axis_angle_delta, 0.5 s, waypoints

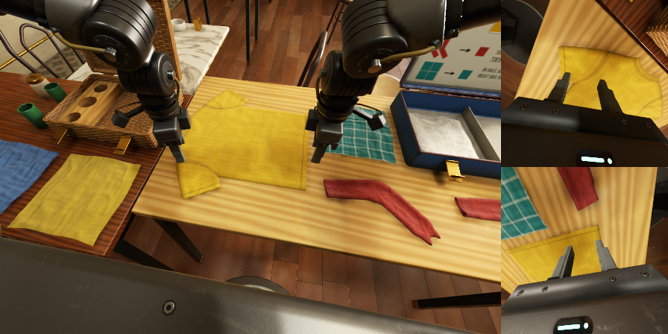R 487 -93 134, 0 0 -100, -100 6 0, 41. L 437 251 129, 0 0 -100, 93 36 0, 51. Base. Head 10 55. Camera 121 12 553, 56 10 -82, 17 -98 0

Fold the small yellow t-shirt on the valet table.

right position: -1.3 1.7 -4.6; rotation: -0.01 -0.15 0.99 1.9
left position: -2.5 -3.1 -4.2; rotation: 0.01 0.00 -1.00 20.1; gripper: 3.8
base: 0.0 0.0 0.0
